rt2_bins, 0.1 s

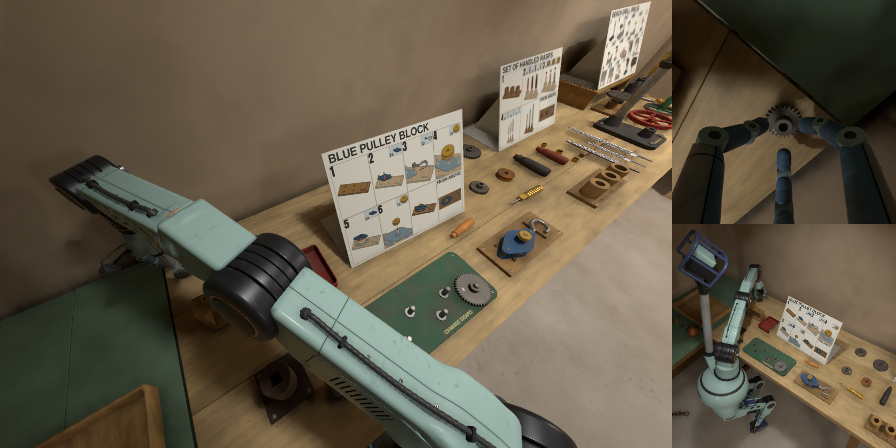R 428 532 47, 1 0 -100, 86 51 1, 40, tips 0 -28 147, 24 14 147, -24 14 147. Base. Camera 66 195 557, 62 -12 -78, -19 -98 0

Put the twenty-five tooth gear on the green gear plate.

0 127 128 123 128 127 128 183 128 128 128 128 128 128 128 128 128 128 128 128
